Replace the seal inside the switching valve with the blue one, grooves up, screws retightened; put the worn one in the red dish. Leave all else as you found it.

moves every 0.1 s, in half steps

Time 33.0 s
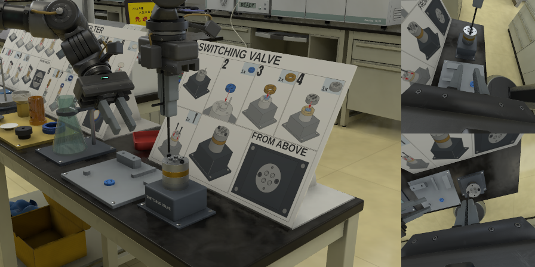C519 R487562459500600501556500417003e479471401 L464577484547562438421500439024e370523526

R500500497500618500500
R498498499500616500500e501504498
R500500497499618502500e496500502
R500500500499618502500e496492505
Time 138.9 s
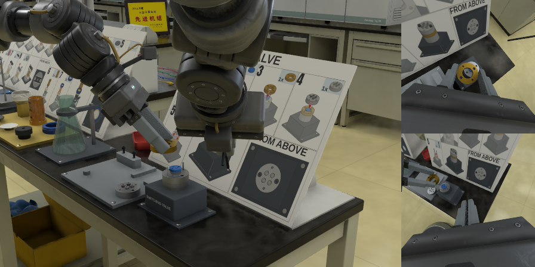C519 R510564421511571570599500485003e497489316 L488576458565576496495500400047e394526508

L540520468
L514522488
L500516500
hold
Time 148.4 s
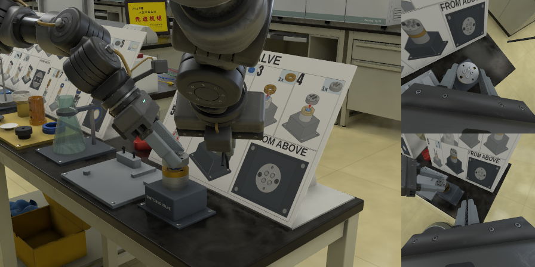C519 R510564421511571570599500485003e497489316 L491581455566575497495500400047e398527503

L499506502
hold
L498500499
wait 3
L500502500
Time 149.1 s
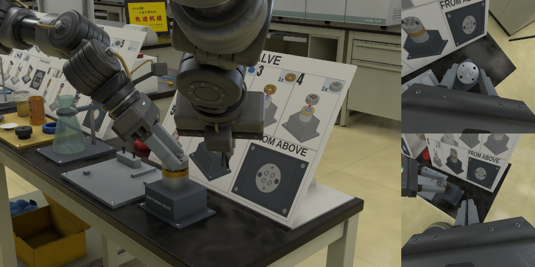C519 R510564422511571570599500485003e497489316 L491582455566575497495500400047e398527503

L500508500
hold
hold
hold
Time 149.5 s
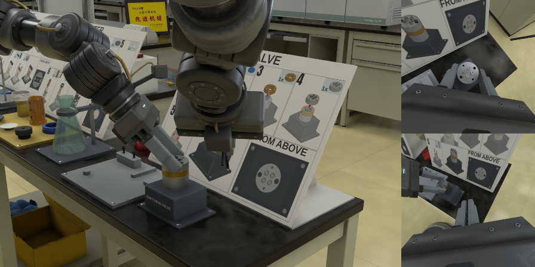C519 R510564422511571570599500485003e497489316 L491583455566575497495500400047e398528502

L500502500500500500513
hold
L498500499
hold
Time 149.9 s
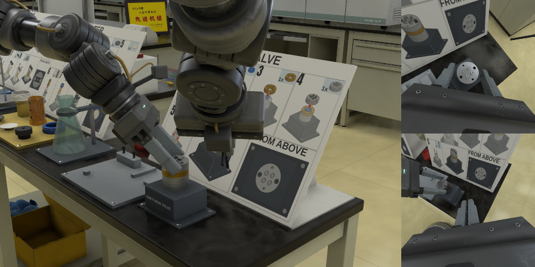C519 R510564422511571570599500485003e497489316 L491583455566575497495500400060e398528502

hold
hold
L500494500
L500486500
L500472500
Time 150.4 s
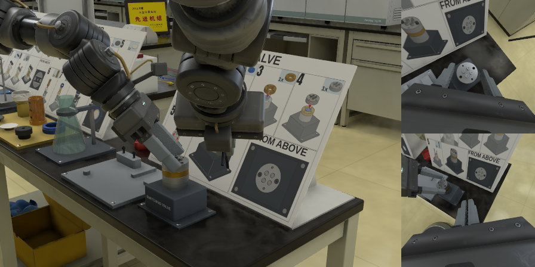C519 R510564422511571570599500485003e497489316 L491581455566575497495500400060e398527503

L499464504
L493468512500496500500
L486480525500492500500
L471492554499482502500
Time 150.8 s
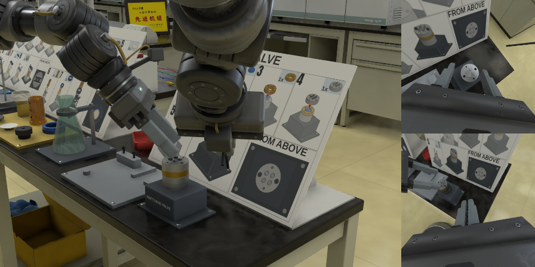C519 R510564421511571570599500485003e497489316 L489576459566575500499500400060e398525505

L456500580499474502494
L447506595500470500500
L445512599502468501487
L446516597500470503500
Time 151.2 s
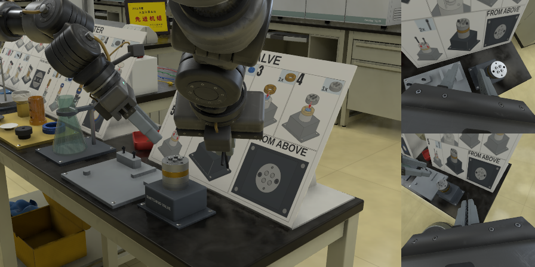C519 R510564422511571570599499485003e497489316 L479577478564576513521500402046e388527513

L447520595499470502491
L446522597500470500500
L446520597500470500492
L446522597502472501500
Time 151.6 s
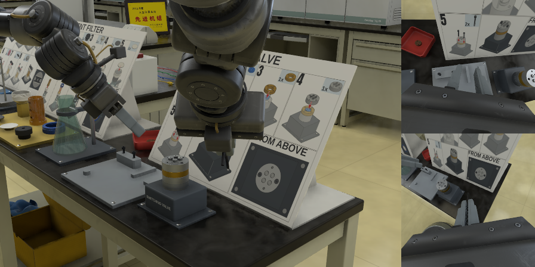C519 R510564422511571570599500485003e497489316 L468581498559576526541499409030e376528520

L447524593500474503497
L458532574500478500500
L470538553500484500500
L484536528500492500500
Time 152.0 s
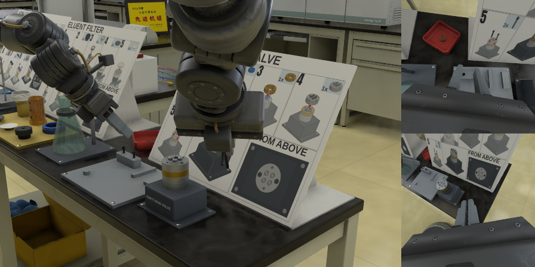C519 R510564422511571570599499485003e497489316 L460588512555577534553500415027e366528525

L494526511500496500500
L500516500
hold
hold
L498498499
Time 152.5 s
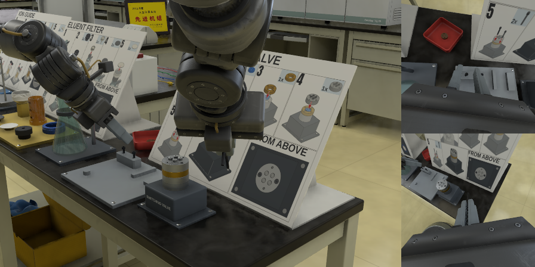C519 R510564421511571570599500485003e497489316 L460591512554577534554500416027e365529525

hold
hold
hold
L500510500500500500494
L500520500500500500489
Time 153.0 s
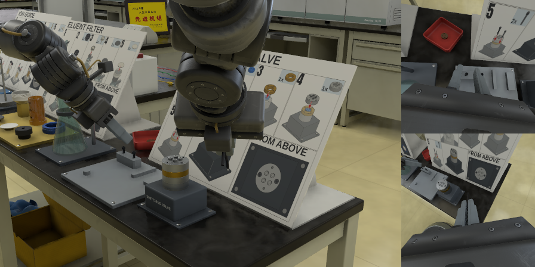C519 R510564422511571570599500485003e497489316 L460591512555577534554500416027e365529525

L500524500
L500520500
hold
hold
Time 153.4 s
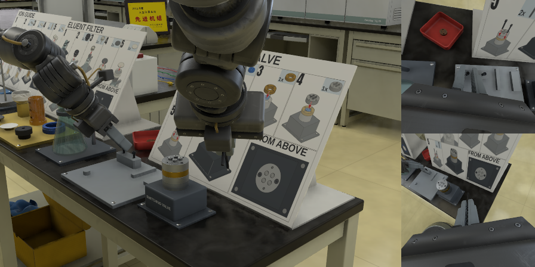C519 R510564422511571570599500485003e497489316 L460596512554577534553500416016e365530524

hold
L500500500500500500485
hold
hold
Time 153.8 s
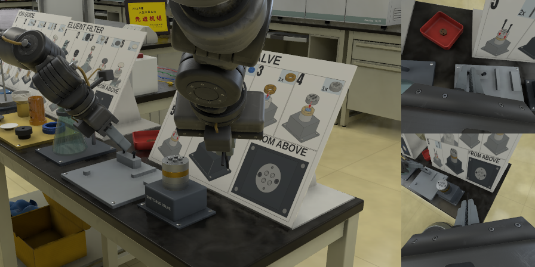C519 R510564422511571570599499485003e497489316 L460596512554577534553500415007e365530524

hold
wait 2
L500486500
L500468500
L500444500
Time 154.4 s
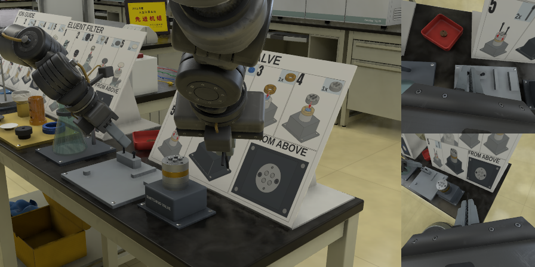C519 R510564422511571570599500485003e497489316 L460593512555577534553500415007e365529525

L502432494500504500500
L516432472502516501500
L532442449502528501500
L541458433500536500500
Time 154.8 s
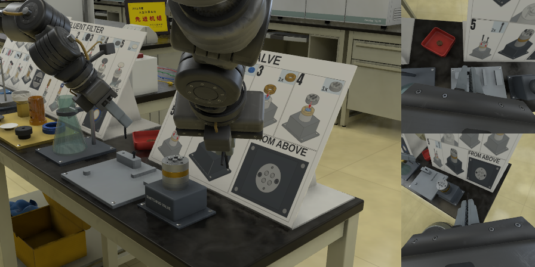C519 R510564422511571570599499485003e497489316 L463580507558576529544500410007e369526525

L543470430499540502500
L542476429499540502500
L540478428500542500500
L539478429500540500500
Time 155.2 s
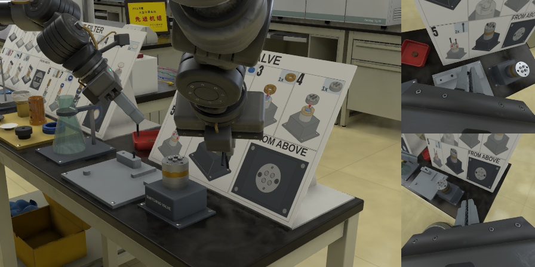C519 R510564422511571570599499485003e497489316 L471574492563577512518500402007e376523523

L539478429500540500500
L540476428498540499500
L539476429498540499500
L539476429500540500500
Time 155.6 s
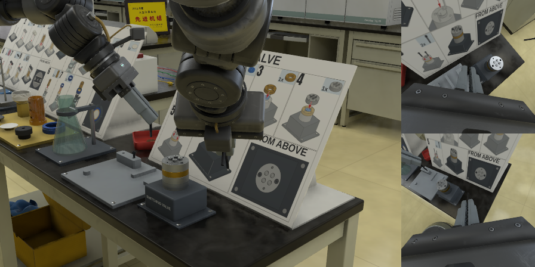C519 R510564422511571570599499485003e497489316 L480570478564577493489500401007e384520520

L536480430500540500500
L537488432500540500500
L534492436500540500500
L533498440500540500500
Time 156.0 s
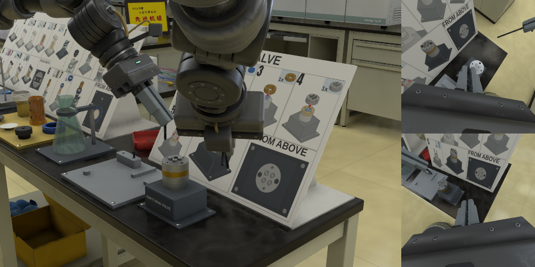C519 R510564421511571570599499485003e497489316 L487567464559577476462500408007e394516515

L531504443498540499500
L529510446498538499500
L525514451500534500500
L516520467500524500500
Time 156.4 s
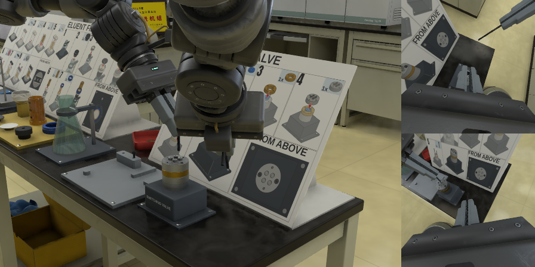C519 R510564422511571570599499485003e497489316 L493569453551576460438500421007e403514508

L505524486
L500516497
L499506502
hold
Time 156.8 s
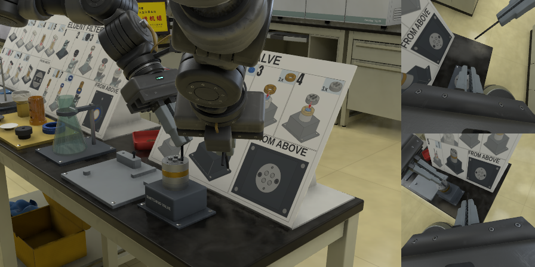C519 R510564422511571570599500485003e497489316 L494572451549576458435500424007e404514506

hold
hold
L501502498
hold
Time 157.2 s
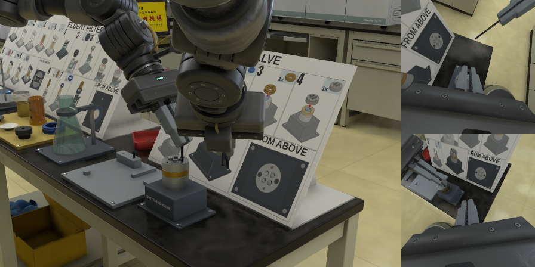C519 R510564421511571570599500485003e497489316 L494572451549576458435500424007e404515505

L498504499
L497506500
L500506500
L500504500
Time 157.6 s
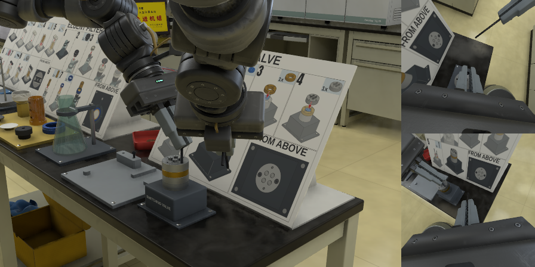C519 R510564421511571570599500485003e497489316 L494573451549576458435500424007e404515505

L500502500
L500502500
hold
hold
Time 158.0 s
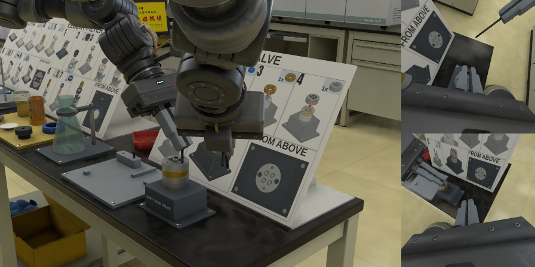C519 R510564422511571570599500485003e497489316 L494574451549576458435500424007e404515505

hold
L500506500
L500512500
L498516499
L500514500
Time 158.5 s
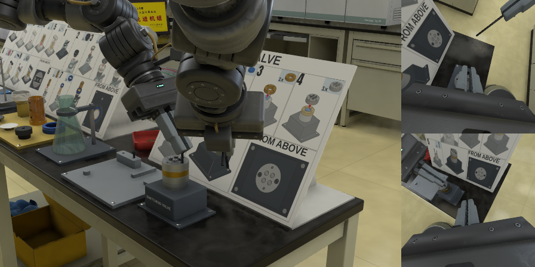C519 R510564422511571570599500485003e497489316 L494576451549577458435500424007e404516505

L499510502
hold
hold
hold
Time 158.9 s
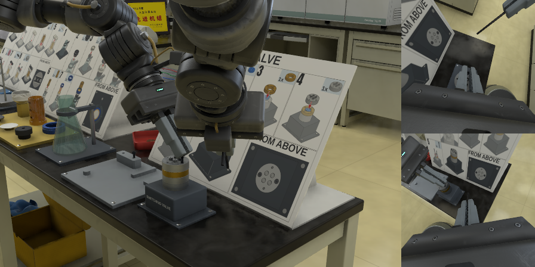C519 R510564422511571570599500485003e497489316 L494577451549576458435500424007e404517504

L500506500
L500510500
L498514499
L500510500
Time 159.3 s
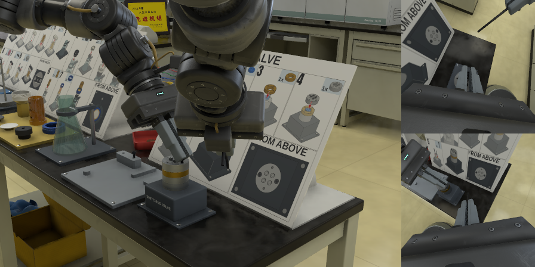C519 R510564422511571570599500485003e497489316 L494579451549577458435500424007e404518504

L500506500
hold
hold
L500500500500500500511
hold
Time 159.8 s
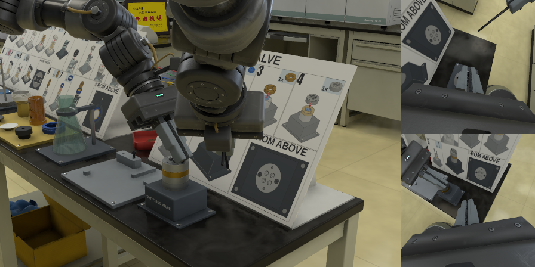C519 R510564422511571570599499485003e497489316 L494579451549576458435500424007e404518504

hold
hold
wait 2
L500486500
L499474502
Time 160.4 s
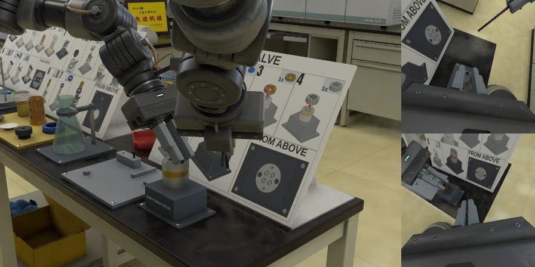C519 R510564422511571570599500485003e497489316 L494579451549577458435500424018e404518504

L494472511500494500500
L487482523500484500500
L479490537500474500500
L475496549500466500500
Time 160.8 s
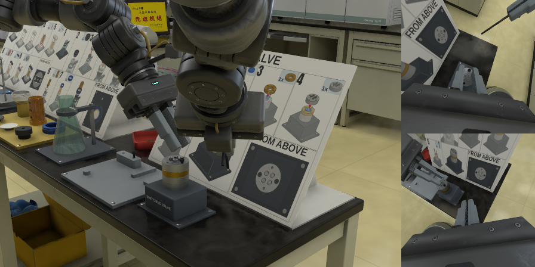C519 R510564421511571570599500485003e497489316 L492575455553577463443500418018e400518508

L472500557500462500500e453526529
L472504557500462500500
L470508555500462500500
L472508557500460500503
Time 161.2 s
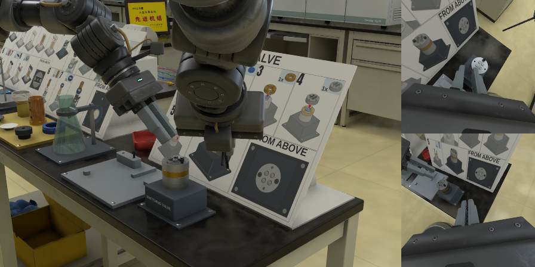C519 R510564422511571570599500485003e497489316 L486575466561577479467500406018e390522514

L472510557500460500500
L472512557500462500500
L472516557500462500500
L472516557500462500500
